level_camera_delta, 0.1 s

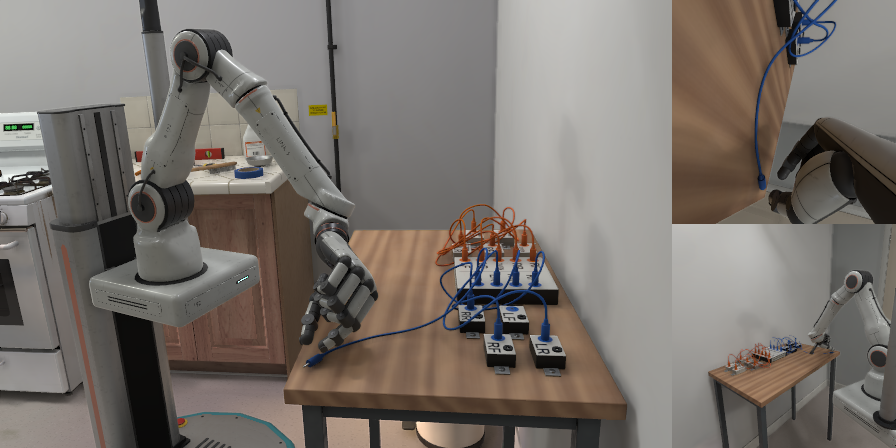R -55 443 855, -53 56 -64, 75 -5 -66, 7, tips 21 46 176, 22 87 178, 9 62 105, -14 57 94, -30 55 85. Base. Camera 1347, -2 28 96, 100 6 0

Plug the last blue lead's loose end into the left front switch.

R501506500501501501501t500500500i500501500m500500500r500501499l500500500 B500500500
